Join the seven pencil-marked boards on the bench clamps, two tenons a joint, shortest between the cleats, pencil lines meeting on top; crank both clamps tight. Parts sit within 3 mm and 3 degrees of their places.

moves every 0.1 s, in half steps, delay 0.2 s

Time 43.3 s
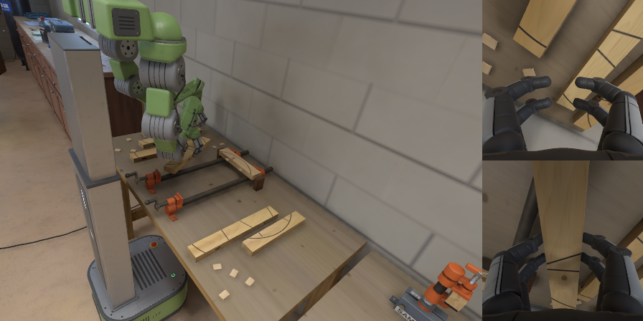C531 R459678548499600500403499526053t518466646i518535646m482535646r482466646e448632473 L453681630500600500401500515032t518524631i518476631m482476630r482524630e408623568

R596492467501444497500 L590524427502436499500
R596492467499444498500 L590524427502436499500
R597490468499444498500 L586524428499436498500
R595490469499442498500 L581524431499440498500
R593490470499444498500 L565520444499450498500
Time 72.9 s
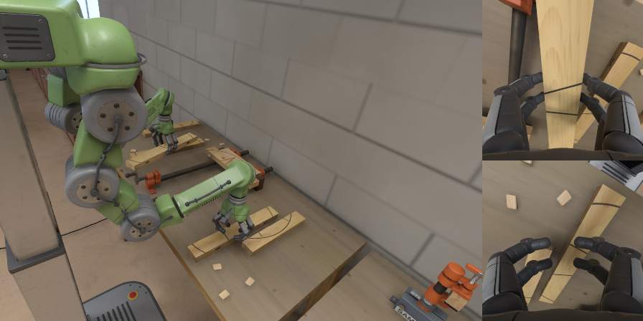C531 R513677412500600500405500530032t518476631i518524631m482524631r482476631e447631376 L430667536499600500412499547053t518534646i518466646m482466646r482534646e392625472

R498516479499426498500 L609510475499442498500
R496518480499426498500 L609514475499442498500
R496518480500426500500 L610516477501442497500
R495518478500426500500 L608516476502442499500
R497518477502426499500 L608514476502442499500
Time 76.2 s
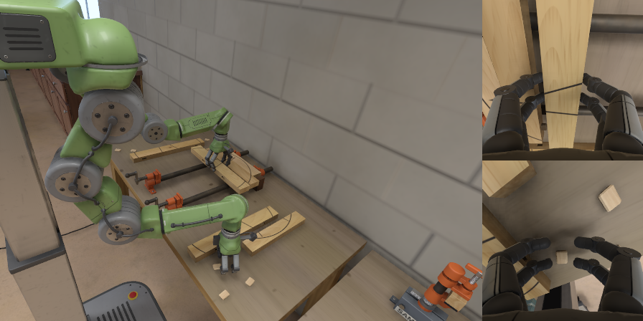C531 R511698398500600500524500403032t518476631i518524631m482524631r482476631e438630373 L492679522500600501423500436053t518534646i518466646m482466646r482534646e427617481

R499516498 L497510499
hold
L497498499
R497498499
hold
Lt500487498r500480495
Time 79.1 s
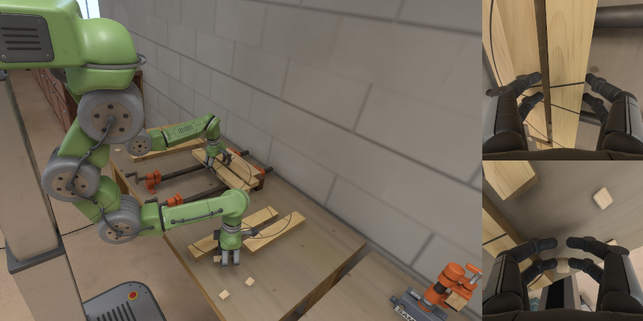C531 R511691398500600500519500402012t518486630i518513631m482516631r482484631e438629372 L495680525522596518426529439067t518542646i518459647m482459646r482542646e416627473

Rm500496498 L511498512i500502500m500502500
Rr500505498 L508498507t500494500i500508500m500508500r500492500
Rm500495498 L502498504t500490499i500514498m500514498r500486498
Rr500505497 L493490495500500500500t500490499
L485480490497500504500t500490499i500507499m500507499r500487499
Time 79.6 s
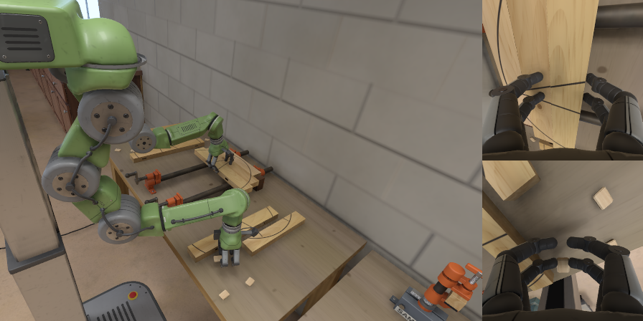C531 R511691398500600500519500402012t518486630i518514631m482516631r482484632e438629372 L497680527522596518426529439059t518541646i518466646m482466646r482541646e418625475

Rm500494497r500506497 L489468492486500517500r500491500
Rr500506497 L496462497477500528500t500495500m500501501
L502462499475500529500t500503501i500492502m500492502r500504501
Rm500493496 L502468499479500525500t500509501i500486501m500486501r500511501
Rr500507496 L497480499488500516500t500509501
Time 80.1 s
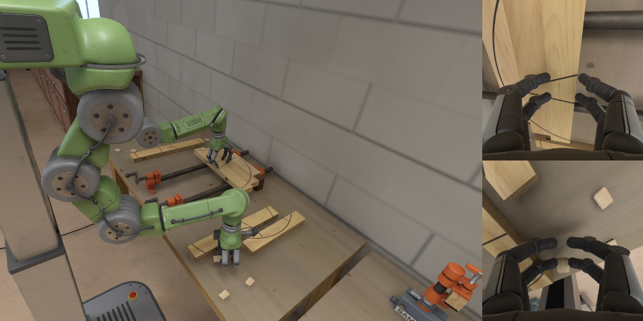C531 R511691398500600500519500402012t518486630i518514631m482516632r482484632e438629372 L495673526507600506423509436044t518532646i518472646m482472646r482530646e426618481

hold
Rm500492496 L495498498498500501500i500497500m500497500
Rr500508496
hold
Rr500508495
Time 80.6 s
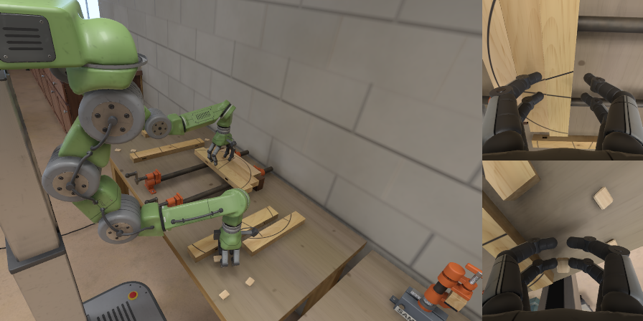C531 R511691398500600500519500402012t518486630i518514631m482516631r482484631e438629372 L495671526500600500423500436065t518540647i518459646m482460646r482540647e430613484

Rm500491495
Rr500509495
Rm500490495
Lt500501500
Rr500510495 Lt500505501i500495501m500495501r500505501
Rm500490494 Lt500516502i500484502m500484502r500516502
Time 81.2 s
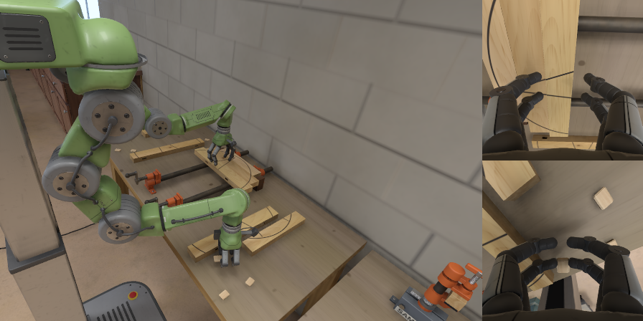C531 R511691398500600500519500402012t518486630i518514631m482516631r482484631e438629372 L495671526500600500423500436066t518541647i518459646m482459646r482541647e430613484

Rm500489494r500510494 Lt500526501i500478502m500478502r500525501
Rr500511494 Lt500526499i500473499m500473499r500523500
Lr500515499
Rm500488494 Lt500507498m500489498r500510498
Lt500503499
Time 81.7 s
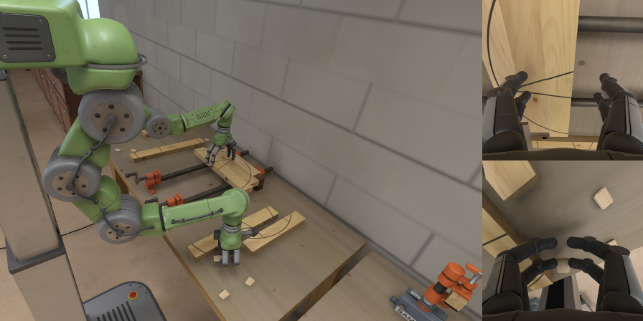C531 R511691398500600500519500402012t518486630i518514631m482516631r482484631e438629372 L495671526500600500423500436126t518572648i518430648m482430648r482568648e430613484

Rm500488493r500512494
R496498502500504500500t500502501i500497500m500493497r500506497 L493498499t500495500i500502500m500503500r500498500
R495498516500516500500t500505500i500495500m500497499r500502499 L476500506500496500500t500487500i500508500m500509500r500492500
R492496536500530500500i500495500m500499499r500501499 L453504514500490500500t500488500i500511500m500511500r500489500
R488494561500546500500t500504500i500495500 L426508522500486500500t500491499i500511499m500511499r500490499
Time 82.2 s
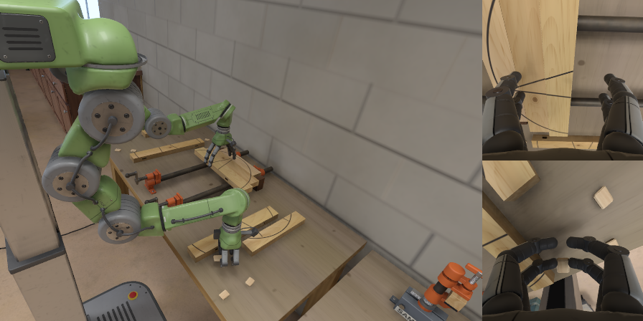C531 R511691400500600500514500401008t518488631i518512631m482516631r482484631e438629372 L494671526500600500424500436122t518568647i518430647m482430647r482569647e429614484

R482494580500560500500t500503500i500495500 L404510529500484500500t500494499i500510499m500511499r500490499
R480494590500570500500t500503500i500495500 L390512532500480500500t500495500i500511500m500511500r500489500
R480492593502574499500t500503500r500501500 L386514534500480500500t500495500i500512500m500512500r500488500
R480492593502576499500t500504500 L386514534498480501500t500494500i500512499m500513498r500488499
R481492592502576499500t500500499i500497498m500497499r500503499 L387514536499478503500t500493500i500512494m500512494r500488494
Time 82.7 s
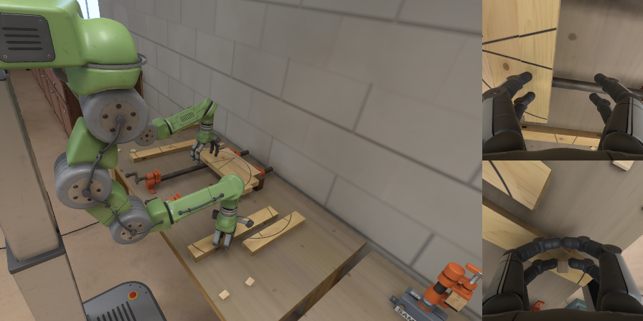C531 R507690420500600499462500407000t518493631i518506632m482516631r482484631e444631375 L470674534501600500434501425092t518556646i518448647m482448647r482552647e413624482

R482492594502576499500t500500498i500496497m500496498r500504498 L389514535501478502500t500492500i500513489m500513488r500488489
R481494592503576501500 L389516535501480502500t500492499i500513486m500513487r500487486
R480494593503574501500 L388516533500480500500t500491495i500511490m500511490r500489490
R481492592503574501500 L388518533500480500500t500491491i500510494m500510495r500490494
R481492592503574501500 L388518533501480502500t500490488i500502498m500502498r500498498
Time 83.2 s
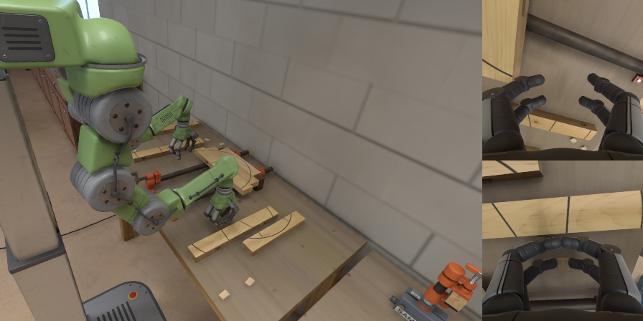C531 R501688447501600499410500457000t518492630i518505631m482516631r482484631e452632386 L438678544501600500451501413055t518541643i518471632m482471631r482530632e399629480

R481492592503576501500 L389518535499480503500t500489489i500504499m500504499r500496499
R481492592502576499500 L391518534499480503500t500491493m500502500r500497500
R481492592502576499500 L390518532501478502500t500492497i500503500
R481492592503574501500 L390518532501478502500t500503502i500503499m500503499r500497499
R482492589503574501500 L388518533501480502500t500498499i500507498m500507498r500493498
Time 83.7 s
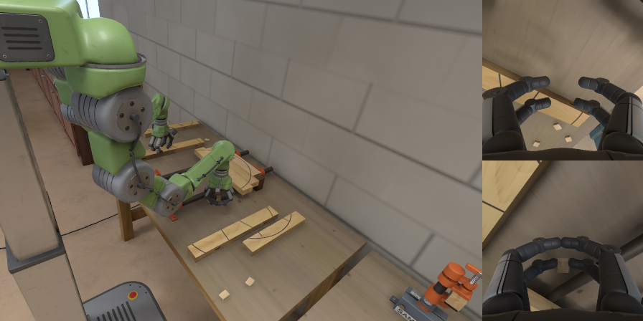C531 R497687469501600499401501516000t518492630i518505630m482516631r482484631e458629402 L412683553501600500467500406036t518527631i518475630m482475630r482525630e389632480

R483494586503574501500 L390518532501480502500t500499499i500501500m500501500r500499500
R484496584503570501500 L390518532501480502500t500494497i500503499m500503499r500496499
R487498568502556499500 L390518532501480502500t500498500i500497501m500497501r500503501
R490498549502542499500 L391516534501480502500i500497501m500497501r500503501
R494498523503524501500 L392516531501480502500t500500501
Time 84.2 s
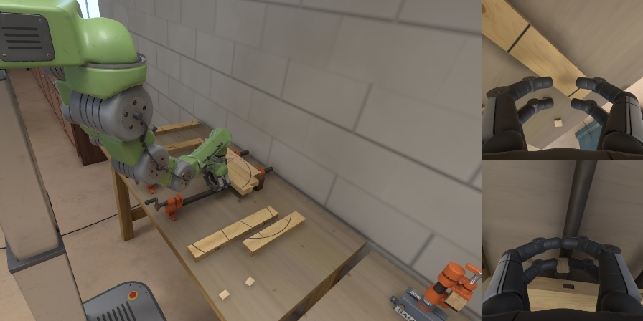C531 R493686491500600499429501570000t518492630i518505630m482516631r482484631e462620421 L383688562501600500484500401029t518524630i518479629m482479629r482521629e380631485

L400514529503482501500
L418510521503484501500
L441506516501488502500
L468502508
hold
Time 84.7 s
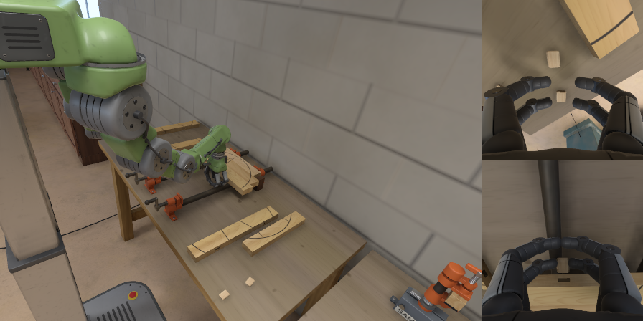C531 R492686495500600500436500577000t518492630i518505630m482516631r482484631e462619423 L360692569501600500499500400032t518524631i518476630m482476630r482524630e372627493

hold
hold
hold
hold
hold
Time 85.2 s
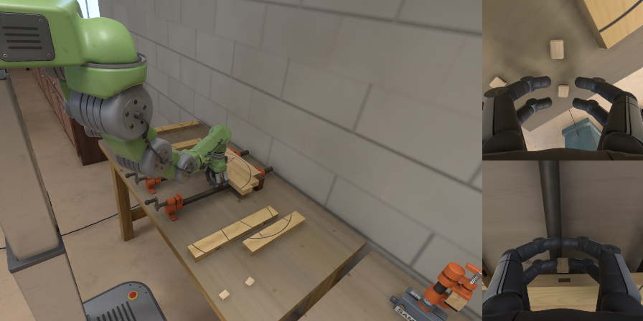C531 R492686495500600500436500577000t518492630i518505630m482516631r482484631e462619423 L359692570500600500500500400032t518524631i518476630m482476630r482524630e372627493

R500498496 L502498495
hold
hold
R501498497
hold
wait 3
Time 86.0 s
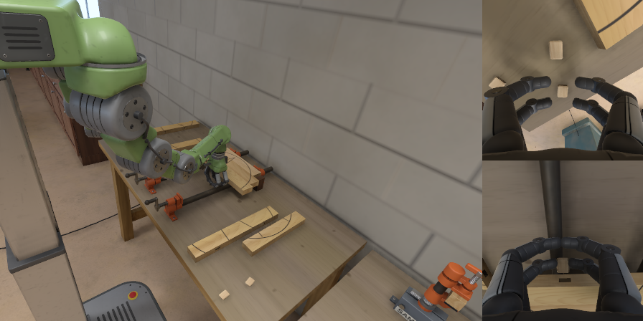C531 R492686495500600500436500577000t518492630i518505630m482516631r482484631e462619423 L359692569500600500500500400032t518524631i518476630m482476630r482524630e372627493

hold
R508500507 L503514496500504500500
R517500518 L506528494500506500500
R519500519 L505534493500506500500
R518498513 L504530495502506499500
R512498505 L502526495
R506494503 L500518496
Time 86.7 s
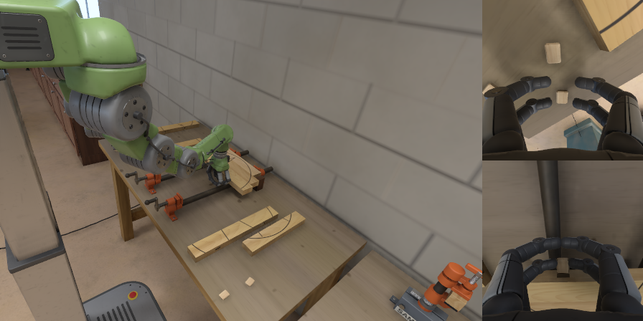C531 R495686498500600500436500577000t518492630i518505630m482516631r482484631e465615427 L360698569500600500496500400032t518524631i518476630m482476630r482524630e372627493

R502496499 L498508496
R501500497 L501502497
R501504497
hold
R502498499
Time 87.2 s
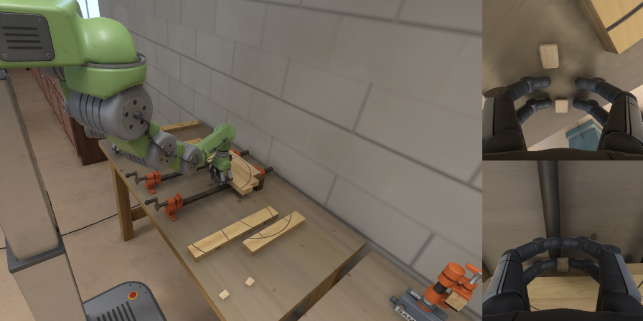C531 R497686499500600500436500577000t518492630i518505630m482516631r482484631e466614429 L360702569500600500495500400032t518524631i518476630m482476630r482524630e372627493

R502496499
R502496499
R502496499
R505496502
R509498504
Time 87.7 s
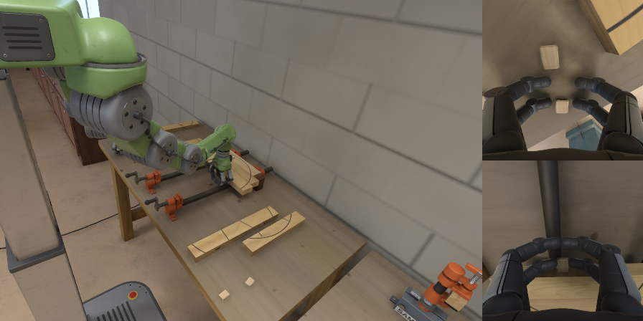C531 R497686500500600500436500577000t518492630i518505630m482516631r482484631e466613429 L360702569500600500495500400032t518524631i518476630m482476630r482524630e372627493

R511498508
R510498506t500501499
R506498503
hold
hold
